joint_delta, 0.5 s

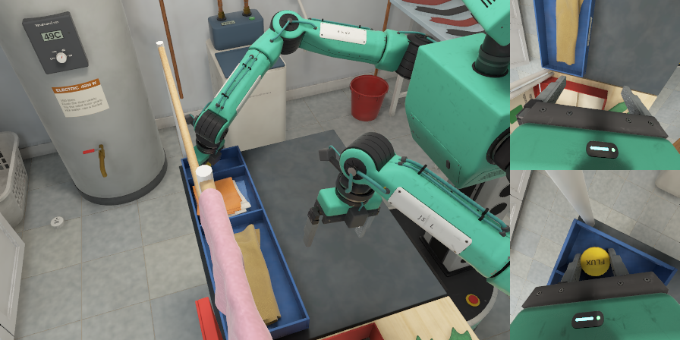R joints 105 22 -123 69 93 -74 100, 768 -234 37, 19 -29 -94, -82 -58 1, 51. L joints 109 51 -86 108 98 -98 -32, 564 250 235, 18 0 -98, -98 0 -18, 108. Torso joints 503. Base. Camera 828 675 923, -17 -68 -71, -96 29 -5

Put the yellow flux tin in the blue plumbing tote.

R495501500500497504502496 B500500500
